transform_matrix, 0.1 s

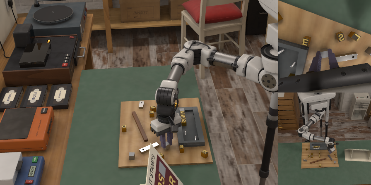R 687 2 39, 0 -1 -100, 96 29 0, 20. Base. Camera 1080 1266 1150, -19 -81 -55, -96 26 -5
matrix: -0.290 0.957 0.001 0.687 0.957 0.290 -0.007 0.002 -0.007 -0.001 -1.000 0.039; gripper: 0.020
base: 0.000 0.000 0.000

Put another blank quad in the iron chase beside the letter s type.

matrix: -0.285 0.958 0.001 0.686 0.958 0.285 -0.006 0.001 -0.006 -0.001 -1.000 0.062; gripper: 0.000
